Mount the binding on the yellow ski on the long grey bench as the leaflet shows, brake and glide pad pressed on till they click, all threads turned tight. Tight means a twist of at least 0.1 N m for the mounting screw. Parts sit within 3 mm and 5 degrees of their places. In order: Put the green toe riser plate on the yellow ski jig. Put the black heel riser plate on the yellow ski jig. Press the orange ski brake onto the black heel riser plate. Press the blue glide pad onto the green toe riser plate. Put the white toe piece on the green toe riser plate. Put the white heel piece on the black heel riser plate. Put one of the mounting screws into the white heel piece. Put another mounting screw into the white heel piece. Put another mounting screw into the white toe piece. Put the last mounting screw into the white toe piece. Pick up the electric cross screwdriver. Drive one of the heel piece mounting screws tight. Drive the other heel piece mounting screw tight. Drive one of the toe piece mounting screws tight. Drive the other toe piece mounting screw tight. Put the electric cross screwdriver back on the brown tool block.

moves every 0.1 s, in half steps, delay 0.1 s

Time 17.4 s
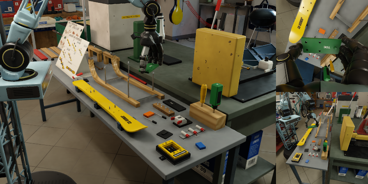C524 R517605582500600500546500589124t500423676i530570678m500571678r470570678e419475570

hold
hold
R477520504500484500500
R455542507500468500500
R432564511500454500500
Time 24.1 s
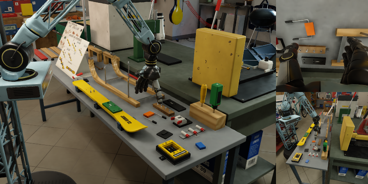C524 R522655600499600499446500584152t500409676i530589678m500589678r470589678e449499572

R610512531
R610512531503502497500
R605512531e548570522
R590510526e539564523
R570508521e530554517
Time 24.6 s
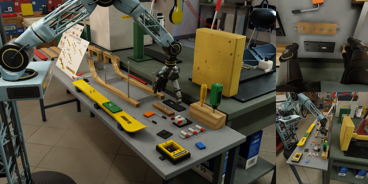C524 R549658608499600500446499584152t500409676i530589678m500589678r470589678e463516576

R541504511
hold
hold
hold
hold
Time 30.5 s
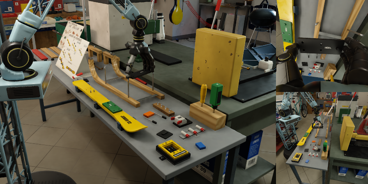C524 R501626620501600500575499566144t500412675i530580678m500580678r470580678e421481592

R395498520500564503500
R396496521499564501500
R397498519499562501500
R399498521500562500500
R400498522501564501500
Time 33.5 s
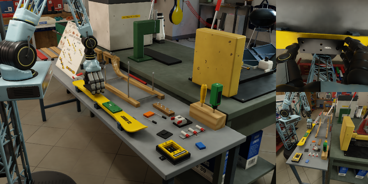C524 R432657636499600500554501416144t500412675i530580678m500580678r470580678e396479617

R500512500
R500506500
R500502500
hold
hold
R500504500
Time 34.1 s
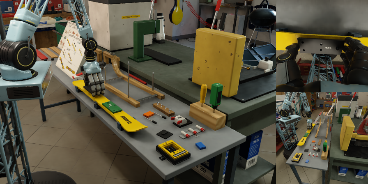C524 R432659636499600500554501416144t500412675i530580678m500580678r470580678e398481618

R501510499
R501514499
R499514499
hold
hold
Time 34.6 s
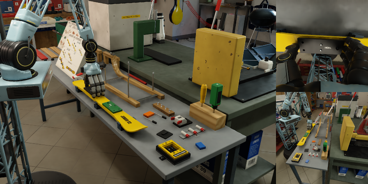C524 R432662636499600500554501416144t500412675i530580678m500580678r470580678e400483619

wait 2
Rt500509503i500495501m500496501r500495501
Rt500499500i500500501m500499500r500500501
Ri500501500m500501500r500501500
Ri500501500
Rt500500501i500501500m500501500r500501500
Rt500499500i500501500m500501500r500501500
Rt500496500i500506500m500505500r500505500
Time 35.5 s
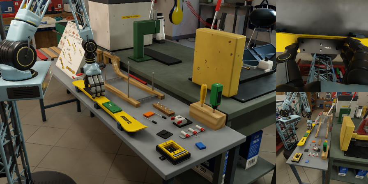C524 R432662636500600500554500416148t500410675i530581678m500582678r470581678e400483620

Rt500496500i500509500m500509500r500509500
Rt500498500i500508500
Rt500500501
R500490500t500501501i500500501m500500501
R500476500
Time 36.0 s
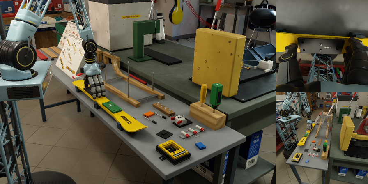C524 R432662636499600500554501416152t500406675i530592677m500591677r470591678e401483619

R500460500
R501452499i500499500
R501452499
R500460500
R500474500
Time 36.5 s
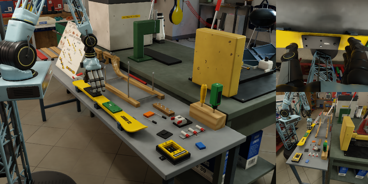C524 R432653636499600501554501416152t500407676i530590678m500591678r470591678e392477614

hold
hold
hold
hold
hold
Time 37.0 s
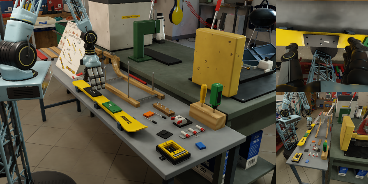C524 R432649636499600500554501416152t500407676i530590678m500591678r470591678e390475612

Ri500506498r500505498
Ri500516492r500517492
Ri500524486r500522488
Ri500518489r500526483
Ri500516489
Ri500511492r500512491
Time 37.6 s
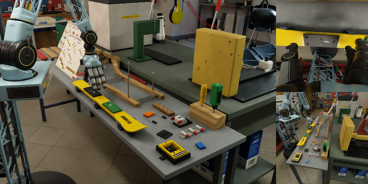C524 R432649636499600500554501416152t500407676i530611667m500591678r470613666e390475612

Ri500509493
Ri500506495
R503500497t500502500m500498500
R526504483500498500500t500506500m500495500e513504501
R554508465t500508500m500492500
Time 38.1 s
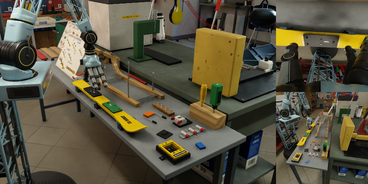C524 R432649636499600500554501416152t500408676i530624657m500590678r470625657e390475612

R581512447500496500500t500510499m500490499
R595514438500496500500t500510499m500490499
R599516434500494500500t500509500m500490500
R601516435499494499500t500507500m500490500
R602516434500494497500t500506500m500489500
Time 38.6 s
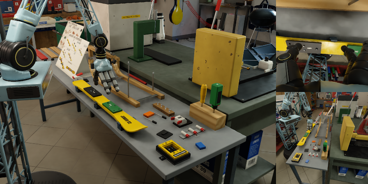C524 R451652624499600500557501418130t500422676i530625657m500575678r470625657e404479609

R601516435t500506500m500489500
R602516434501496499500t500507499m500489500
R602516434500496500500t500508499m500489500
R602516434499494499500t500508500m500489500
R601514435t500508500m500489500
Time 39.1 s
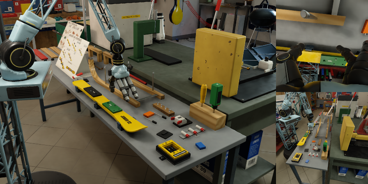C524 R477656607499600501561501421103t500432676i530625657m500558678r470625657e423486602

R601514435500494497500t500509500m500489495
R601516435t500509500m500488490
R601516435501496499500t500510500m500489486
R595516438500496500500t500509500m500490487
R583512446499494499500t500509498m500496492
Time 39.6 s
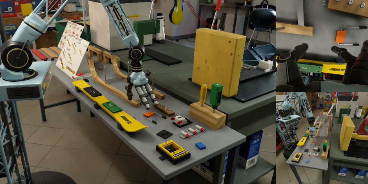C524 R503660591500600500564501424072t500443676i530625657m500539668r470625657e439495594

R566510458t500510493m500497496
R539504476t500511488m500498499
R514502491t500511485
Rt500507490
Rt500502494
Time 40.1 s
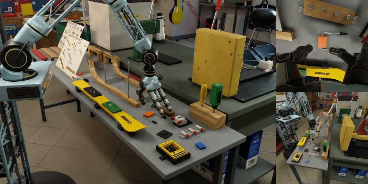C524 R517663582500600500567500425049t500460665i530625657m500532660r470625657e447501589

Rt500501497
Rt500501499
R501510499t500500502m500499500
R503530497t500501502i500498502m500495498r500498502
R503548494500498500500t500500499i500500501m500501500r500499500
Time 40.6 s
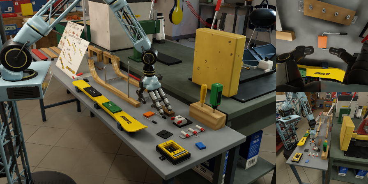C524 R517664582500600500566500425044t500464659i530625657m500531660r470625657e449503589

R501554496t500500499m500499500
R500546500t500502499m500503501r500501499
R499536501i500501499r500503497
R500524500r500503497
Rr500505496
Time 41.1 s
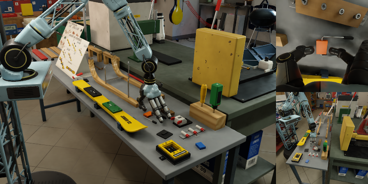C524 R517674582500600500567500426043t500465658i530623658m500532660r470621660e454509589

Rr500503497
hold
Rr500505496
Rt500503500m500498500r500505496
Rt500506500m500495500
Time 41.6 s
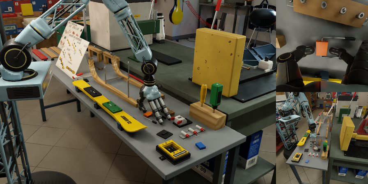C524 R517676582500600500567500426043t500466658i530623658m500532660r470620661e455510589

hold
Rt500505500m500495500
Rm500495500
Rt500503500m500495500
Rt500498500m500499500
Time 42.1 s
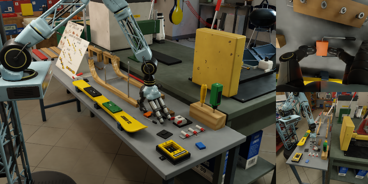C524 R517676581500600500567500426031t500472658i530623658m500526660r470625657e455510589

Rt500501498i500500499m500496498r500498501
R500498500i500499501r500497503
R500482500t500503498i500498501m500495498r500495504
R500464500t500503499r500495504
R500456500i500499500m500496499r500498502
R500460500t500504499i500496503m500495498r500502498
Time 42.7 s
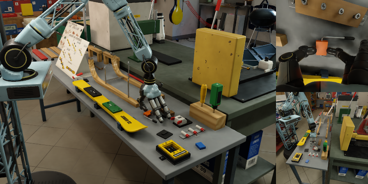C524 R517672581500600500567500426028t500472657i530620661m500524659r470617663e453507589

R500476500m500494498r500504497
Rt500505498i500496504m500493497r500502498
Rt500506498i500495504m500492497r500502499
Rm500491497
Rt500507497i500498501m500490496r500498501
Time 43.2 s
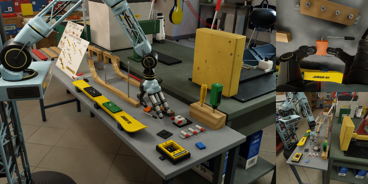C524 R517667581500600500567500426028t500472658i530616665m500524660r470618663e450504589

Ri500511491r500505496
Ri500512490r500505496
Ri500511491r500505496
R500498500r500505496
Rr500505496
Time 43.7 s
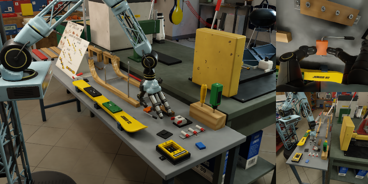C524 R517667581500600500567500426028t500473658i530624658m500524660r470620661e450504589

Rr500505496
hold
hold
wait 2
R500462500500490500500
R499420501500478500500
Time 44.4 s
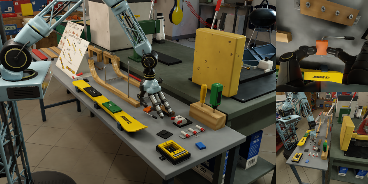C524 R517667581500600500567500426028t500473658i530626655m500524660r470623658e450504589

R494388503500468500500
R488388508500460500500
R476398514501450501500
R461412521501442501500
R450430527499440501500
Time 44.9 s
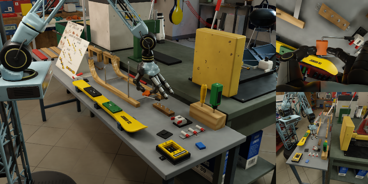C524 R514641584501600501588500453028t500473658i530626656m500524660r470623658e436489584

R443448532499438501500
R440464535500438503500
R436474534500438503500
R433482537500438503500
R432486541500438500500
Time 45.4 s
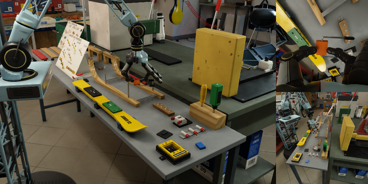C524 R499630591500600500600500506028t500473658i530626656m500524660r470623658e421478579

R431492539501438501500
R429496538501438501500
R431498539500438503500
R428498540499438501500
R428498540500438500500
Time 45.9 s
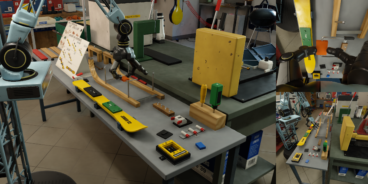C524 R481629602500600500582500558028t500473658i530626656m500524660r470623658e411473576

R428498540501438501500
R428498540501440501500
R429500541500440503500
R429504541500438500500
R431508539500438500500
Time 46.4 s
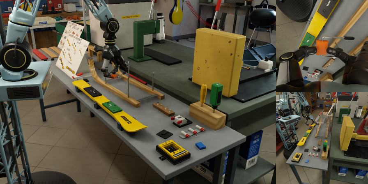C524 R463629612500600500540500592028t500473658i530626656m500524660r470623658e403469575

R433514537501438501500
R436520536500438503500
R439534533500438503500
R442546533501438501500
R449566529501440501500
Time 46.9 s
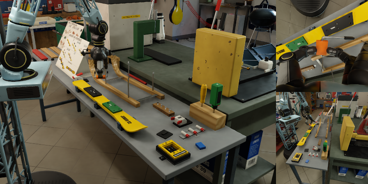C524 R447635621500600499486501599028t500473658i530626656m500524660r470623658e401468577

R457582523500442500500
R472590515500452500500
R485584508501466501500
R494552500503484500500
R500520500501494499500
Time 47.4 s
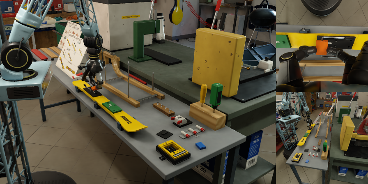C524 R439655625499600499447500585028t500473658i530626656m500524660r470623658e416477589

hold
hold
hold
hold
R500508497503500500500
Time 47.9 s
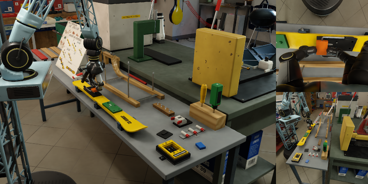C524 R439656625500600499446500584028t500473658i530626656m500524660r470623658e417479591

R500518497504500501500
R500520497504500501500
R500516500
R500512500
R500510500
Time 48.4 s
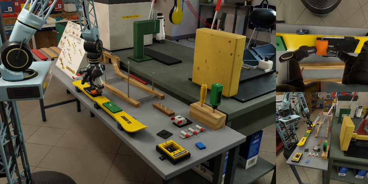C524 R439660625499600502446498584028t500473658i530626656m500524660r470623658e421481592

hold
hold
hold
R500506500
R500514500
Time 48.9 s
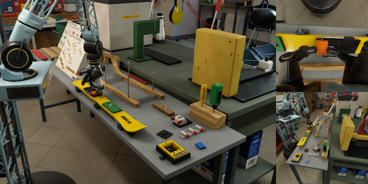C524 R439661625499600502446498584028t500473658i530626656m500524660r470623658e421482593

R500520500
R500522500r500504496
hold
Rr500504496
Rr500504496
hold
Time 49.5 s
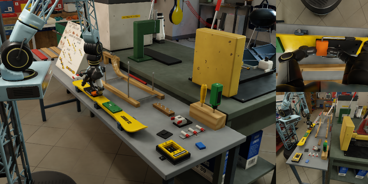C524 R439662625500600502446498584029t500472656i530626656m500525658r470625657e422483595

hold
R500510500
R500506500
R500500500
R500496500
R499492499500502500500
R499488499
R499490499500502500500
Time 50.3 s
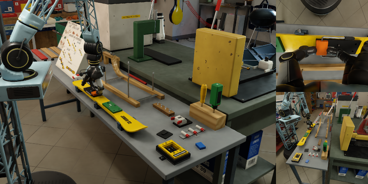C524 R439661625499600502446498584028t500473658i530626656m500524660r470625657e422482594

hold
hold
R500504500
R500510500
hold
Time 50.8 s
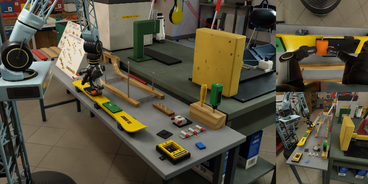C524 R439661625499600502447498585028t500473658i530626656m500524660r470625657e421482593

hold
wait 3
R500500500t500503498m500495498r500502498
R500498500t500500499m500499500r500501500
Rt500499500m500501500
Rt500499500
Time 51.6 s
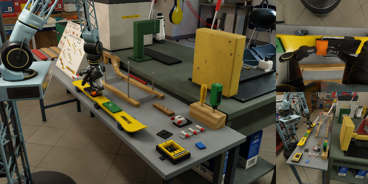C524 R439661625499600502447498585028t500472658i530626656m500524660r470625656e422482594

Rt500498500m500502500r500501500
Rt500495500i500499501m500505500r500499501
Rt500492500m500508500r500500501
Rt500494500m500507500
hold
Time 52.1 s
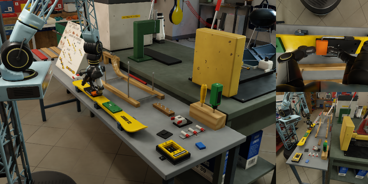C524 R439661625499600502447498585037t500468658i530626656m500529660r470625657e422482594

hold
hold
R500480500t500501501m500496500
R500456500t500503500
R503422500500504500500m500497500
R508402500500510500500t500502500e432448429
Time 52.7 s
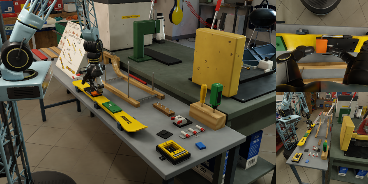C524 R439657625500600502447498585041t500466658i530625656m500530660r470625657e419479590

R527392495500516500500t500502500e425448428
R545398484500520503500e431460436
R568418465500524503500e453474445
R581442445500528503500
R583470425499532501500
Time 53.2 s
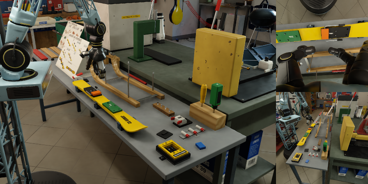C524 R447633622500600502459498591038t500468658i530625656m500529660r470625657e402468574

R582492412500534500500
R579510406499534499500
R580518408499534499500
R580524411497534500500
R583526413497534500500
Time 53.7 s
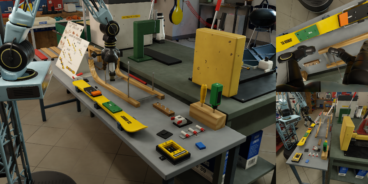C524 R467631601500600502486498599038t500468658i530625656m500529660r470625657e407470566

R584526415499534499500
R586524416499534499500
R586524419499532499500
R588524420499532499500
R588526420499534499500
